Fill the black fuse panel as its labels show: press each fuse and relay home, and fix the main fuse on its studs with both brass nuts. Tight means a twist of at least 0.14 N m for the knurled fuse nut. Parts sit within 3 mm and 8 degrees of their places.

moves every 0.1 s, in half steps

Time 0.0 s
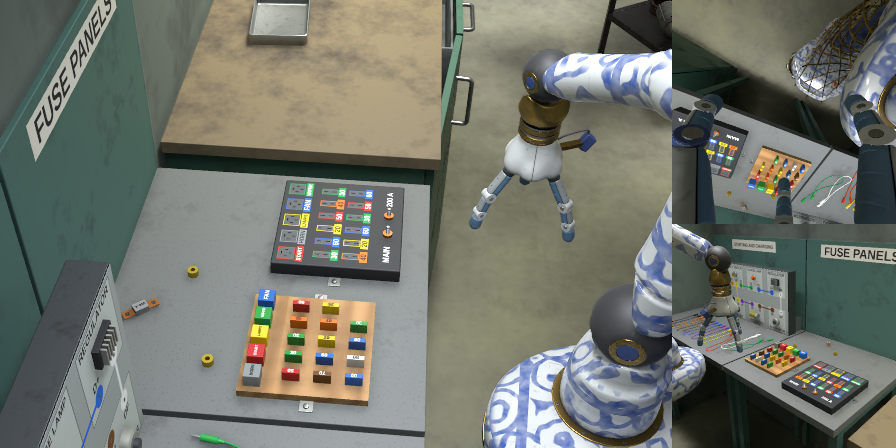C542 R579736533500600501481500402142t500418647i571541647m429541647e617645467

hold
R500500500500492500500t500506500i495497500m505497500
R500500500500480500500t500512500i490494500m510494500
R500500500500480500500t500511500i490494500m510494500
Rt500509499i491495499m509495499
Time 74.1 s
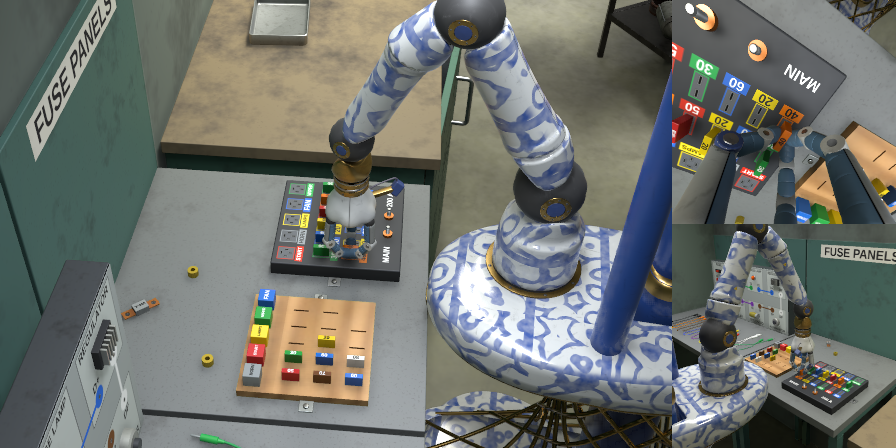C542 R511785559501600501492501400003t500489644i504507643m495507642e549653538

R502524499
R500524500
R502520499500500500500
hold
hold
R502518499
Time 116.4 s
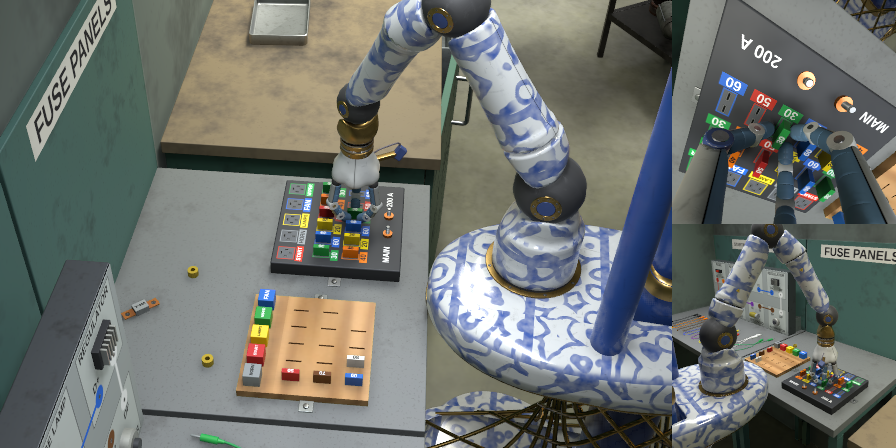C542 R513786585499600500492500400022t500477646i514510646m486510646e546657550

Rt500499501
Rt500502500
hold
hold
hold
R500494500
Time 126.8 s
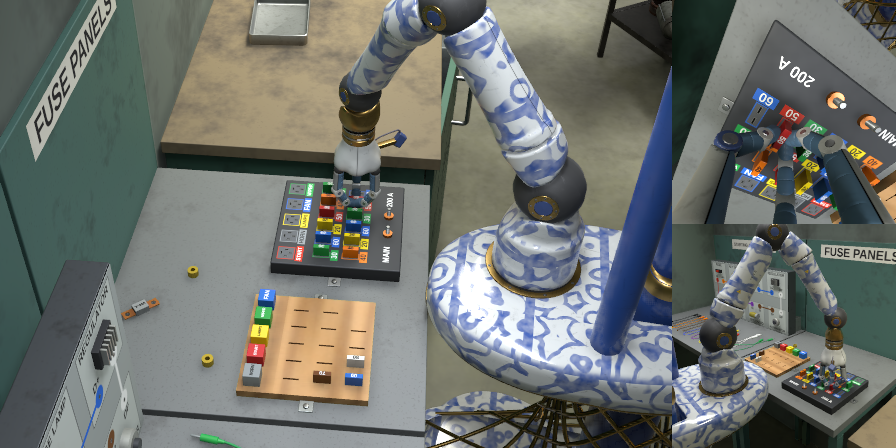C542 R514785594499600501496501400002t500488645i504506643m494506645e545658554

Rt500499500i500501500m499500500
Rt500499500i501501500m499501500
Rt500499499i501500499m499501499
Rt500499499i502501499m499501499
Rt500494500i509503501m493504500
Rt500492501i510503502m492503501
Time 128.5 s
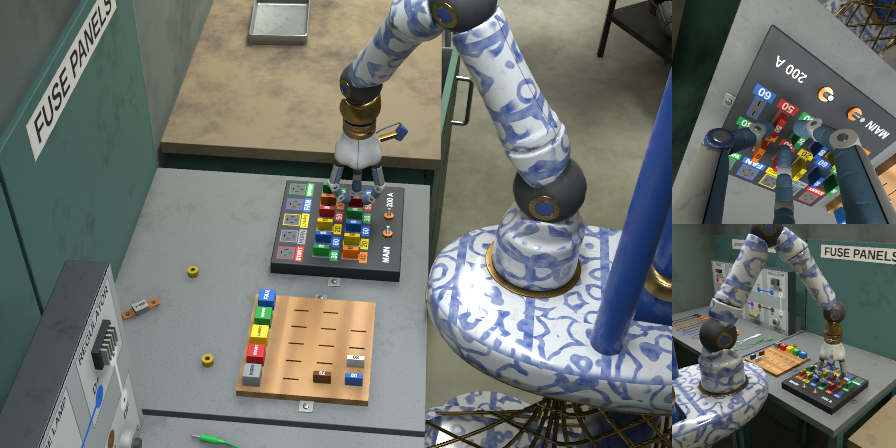C542 R514779592499600500496500400026t500478647i518510647m482510646e549655551

R499472422
R498484401e529480448
R498494391499500498500
R499498388
R499500388499502498500
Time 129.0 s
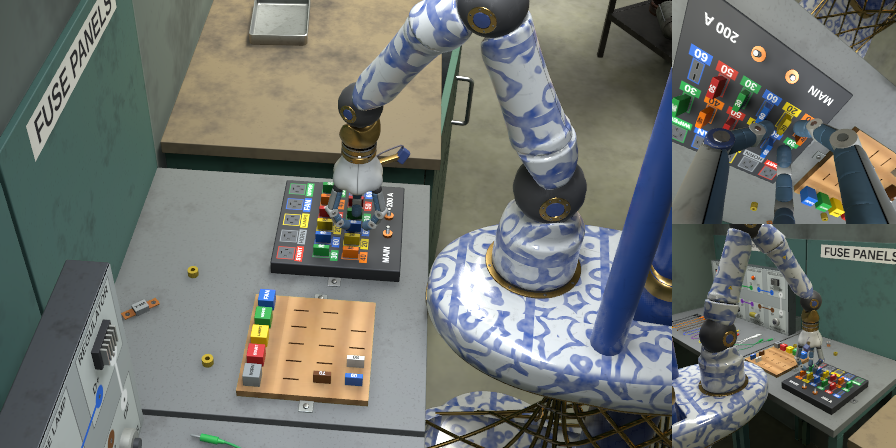C542 R513775566499600501496501400026t500478647i518510647m482510646e558650539

R498500386
R498500386
R498500386497500500500
R499500388
R498500386497502500500
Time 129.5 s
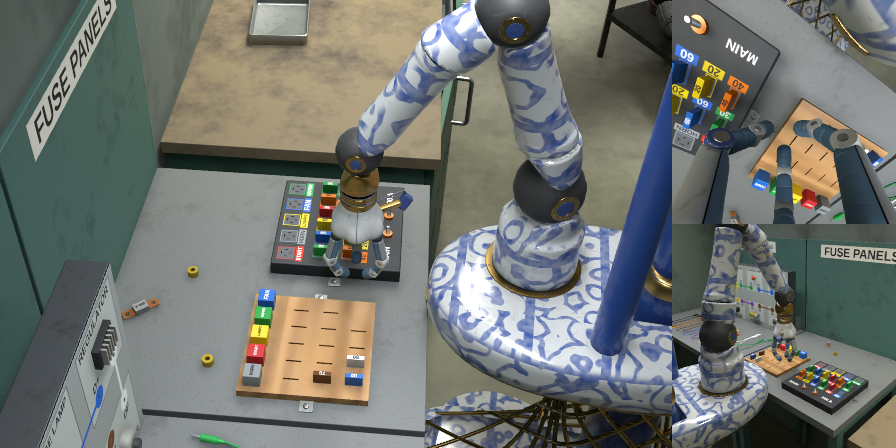C542 R513775535500600500495500400026t500478647i518510647m482510646e562648530

R498498386
R496498387
R496500387
R496502387e492512451
R498506386
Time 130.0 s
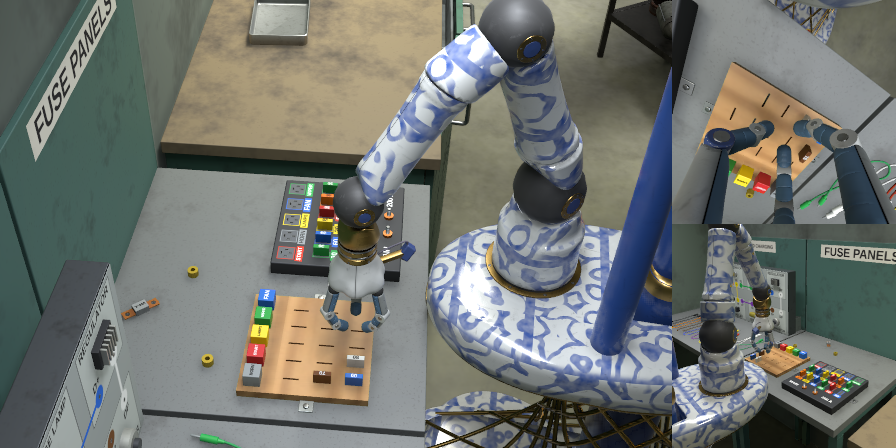C542 R512775505500600500494500400026t500478647i518510647m482510646e562650519

R496514402497500500500
R497524431
R498530460
R500528486
R499520498
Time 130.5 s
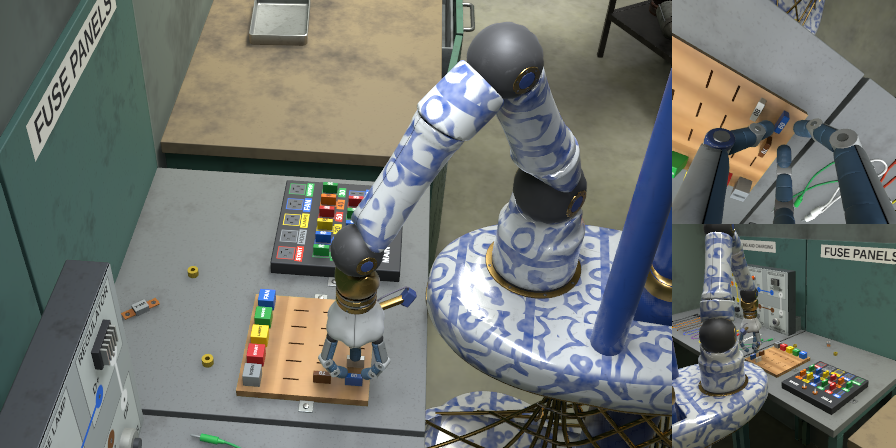C542 R512782489500600499494499400026t500478647i518510647m482510646e557654509

R498512501
R500506500
hold
hold
hold
R500506500500502500500
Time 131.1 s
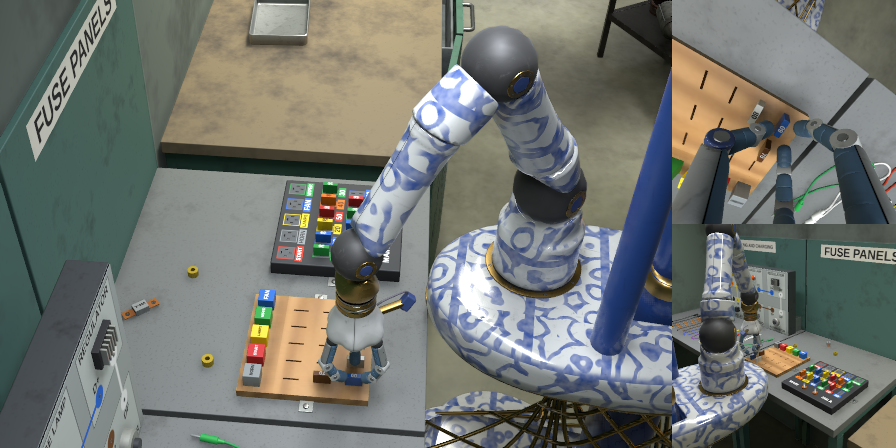C542 R512783489500600499494499400026t500478647i518510647m482510646e556655509

R499514498
R499518498500502500500
R500518500t500503500i497499500m502499500
R501516502t500505500i495498500m503498500
R500512500t500505500m504498500
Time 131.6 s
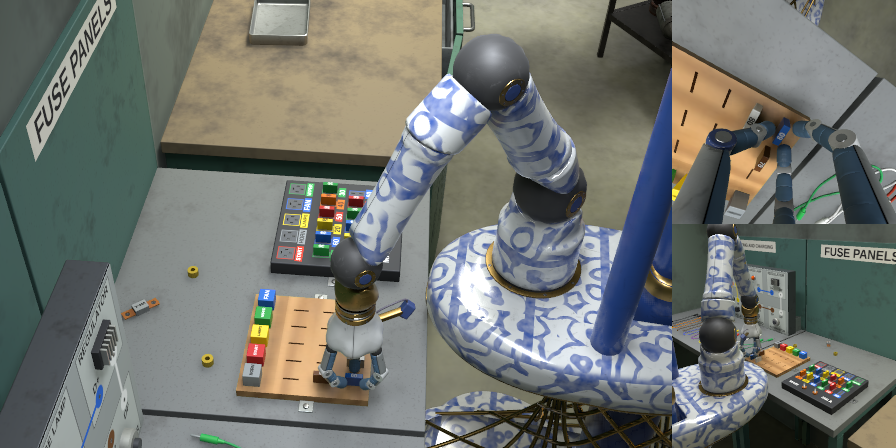C542 R512788488500600499493499400022t500481647i516510647m483510646e553657507

R500506500t500505500i495497500m504498500
Rt500505500i495497500m504498500
Rt500505500i495497500m504498500
Rt500500499i499499500m504497500
Rt500499499m504497500
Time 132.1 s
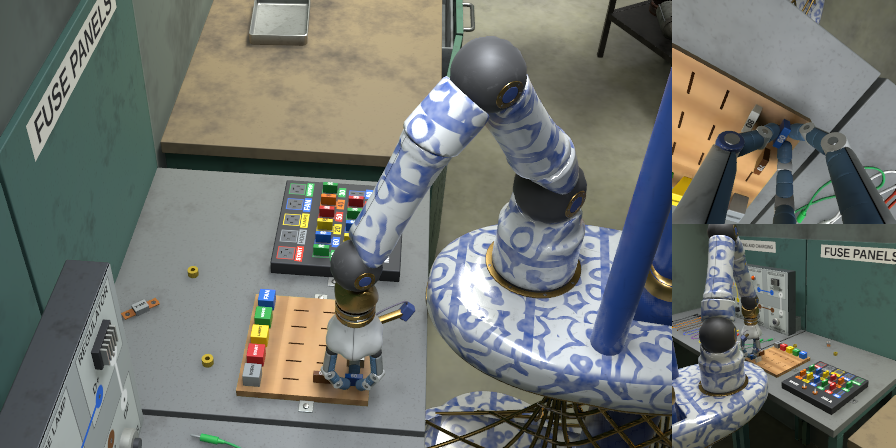C542 R512789488500600499493499400012t500485647i511508648m488508647e552657507

R500498500m505496500
R500490500t500502499i497498498m501499499
R500476500t500517492i480488487m517489488
R500454503t500530481i466480470m531481470
R499440508t500537472i463476459m537477458
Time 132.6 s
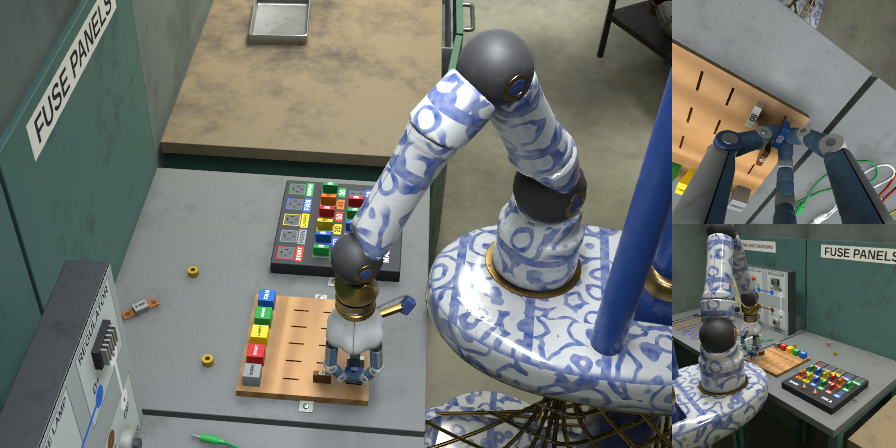C542 R512783489500600499493499400003t500486646i505505644m494505645e556655509

R500440524t500535473i465477459
R502452545t500534474
R502470572
R502488592
R501498605502500499500
